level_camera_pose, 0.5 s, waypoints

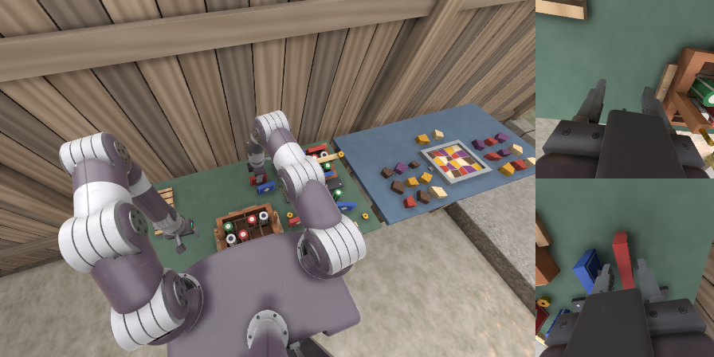R -48 841 525, 0 100 0, -32 0 95, 39. L -325 808 215, 1 100 0, 97 0 26, 57. Base. Camera 908, 0 85 52, 100 0 0
R488710381500600500468500595039 L419702304501600500597500526057 B500500500

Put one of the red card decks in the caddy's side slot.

R488713381500600501468499595039
